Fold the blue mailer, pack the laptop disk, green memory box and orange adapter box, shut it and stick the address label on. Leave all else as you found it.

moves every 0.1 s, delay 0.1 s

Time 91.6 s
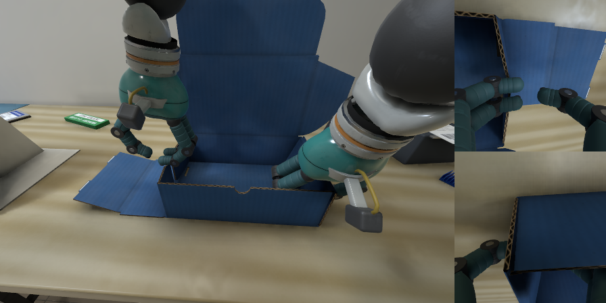C535 R534556303501594534400499506021t500482629i512520632m488518630e604479278 L469546314478597506403478505014t500516630i512485631m488484631e418458288 E500534

R503503500500500499500 L501481499m500496502
Ri500484492 L504478500500502501500i500500499m500502499
Rt500513493i500488495m500488495 L509482501500503500500i500504497m500506497
Rt500514492m500487495 L515489503500505500500i500505497m500507497
Rt500515491i500486494m500486493 L526493506500508499500i500504498m500505497e522496505
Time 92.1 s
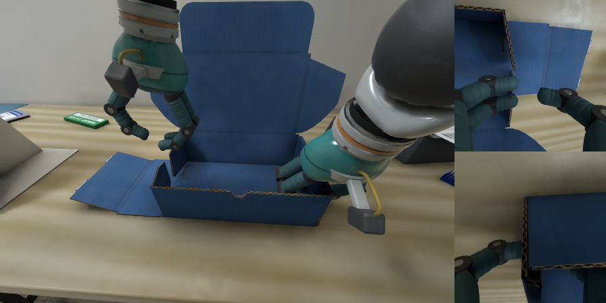C535 R535557303502594534400500507005t500490626i512511629m488511628e604479278 L472536314477597506403477508018t500516630i512481632m488481633e420452288 E500534

Rt500516490i500485493m500484492 L536494509500511498500i500503499e529498506
L543495510500514498500e533501506
L546495511501515498500
R501502499t500517488i500485491m500484490 L547495510501514497500
L548496510501513497500
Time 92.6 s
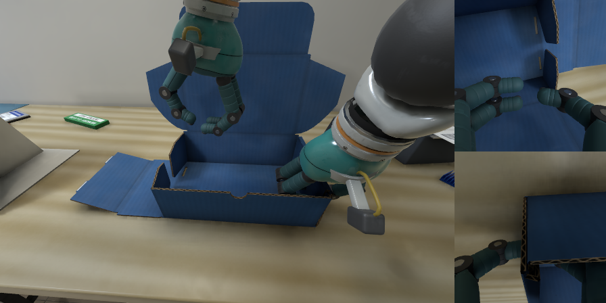C535 R534557303502594535400500506004t500490628i512511631m488511629e604479277 L494532319482598512407480531014t500516630i512485631m488485630e438453291 E500534

R501501499 L548499507501511498500
L548502503500508499500e543507498
R501501500 L546505500500504499500e543508495
R501500500 L542507499e540510493
L533506498
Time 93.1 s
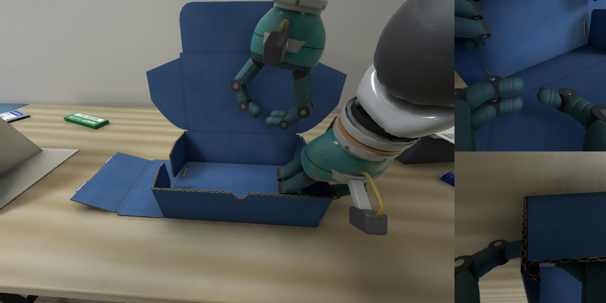C535 R535556302502594534400500507004t500490628i512511631m488511629e604479277 L517532322487598514412482544014t500516630i512485631m488485630e456456290 E500534

R500500499 L522506498
L514506499
R500500500 L508508500
R501500500 L504512500
L502515500
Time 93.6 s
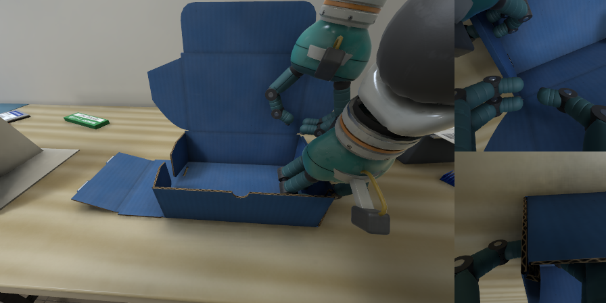C535 R535556302502594534400500507004t500490628i512511631m488511630e605479277 L529535321487598514412482544014t500516630i512485631m488485630e468460287 E500534

R500499499 L501510500
Ri500485492m500483489
hold
hold
hold
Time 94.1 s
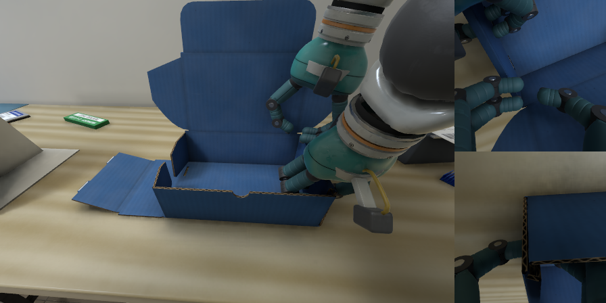C535 R535556302502594534400500507004t500490628i512511631m488511630e605479277 L530539321487598514412482544014t500516630i512485631m488485630e469463287 E500534

hold
hold
R500500499 L499500499
L499500498
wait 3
R500502500t500509494i500492497m500491495 L500509500
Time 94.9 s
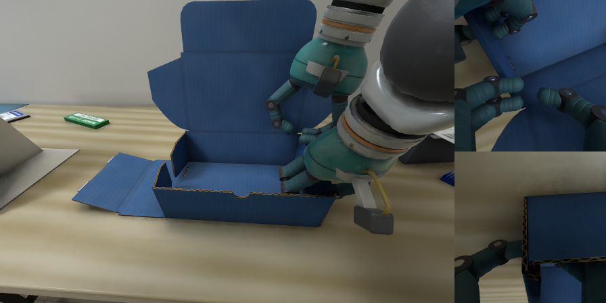C535 R535556302502594534400500507004t500490628i512511631m488511630e605479277 L529539320487598514412482544014t500516630i512485631m488485630e469462287 E500534

R500503500500500499500t500500499i500499500m500499500 L500517500
R500503500t500499500i500501500m500501500 L500519500
R500503501500500499500 L499518501
R500503501 L498518502i500497503m500498502
Li500495506m500496504
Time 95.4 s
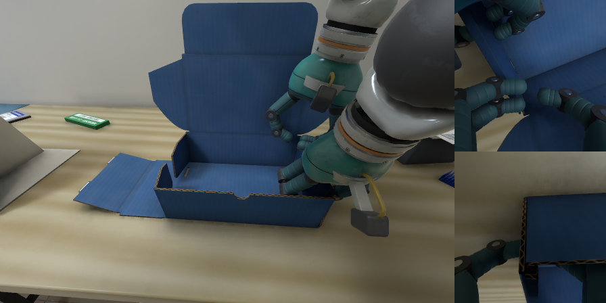C535 R535557302503594534400501507007t500488628i512512632m488512630e604480278 L530544321489598514412483544010t500516630i512489626m488488627e470466287 E500534

Li500493508m500494506
Rm500499500 Li500492509m500493507
Ri500497498 L496514503t500504500i500486510m500487507
Rt500505498i500494496m500496498 L496509503t500513501i500474510m500476507
Rt500509495i500491495m500493496 L497504502t500514500i500468509m500471506
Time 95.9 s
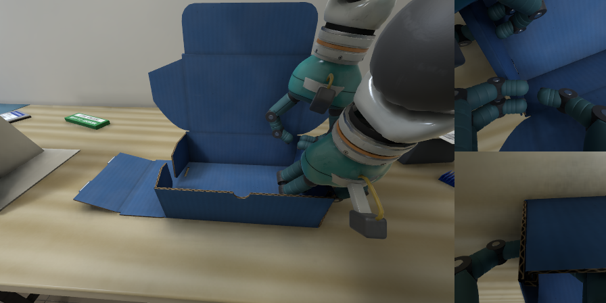C535 R535557302504594534400501507007t500488628i512512631m488512630e604480278 L530544321489599513412484545013t500518630i512488626m488487627e469466288 E500534

Rt500511494i500490495m500492496 L499500501i500468507m500470505
Ri500491496 L501496498i500473504m500475503e504492499
Rm500495498 L501488496t500502500i500480502
L499482498t500501500i500487501m500490501
L494482500i500495500m500506500
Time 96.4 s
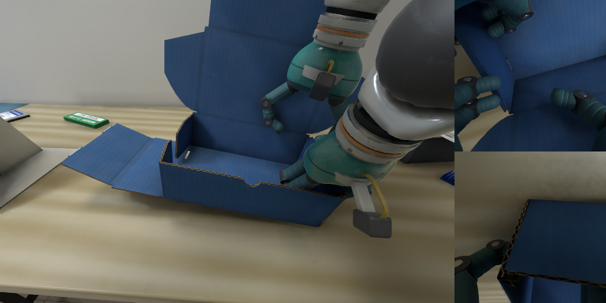C535 R536557302503594534400501507005t500488628i512511631m488510629e605479278 L529539321488598514412483544057t500531629i512458633m488456632e468462288 E500534

Rt500509495i500492496 L488486501i500513498m500514499
Rt500508495i500493496m500495497 L477489501i500517497m500514498
L466491502i500515497m500509498
Rt500507496i500494497m500496498 L456491502500499499500m500505499e455486507
L450492499500497498500e448485504
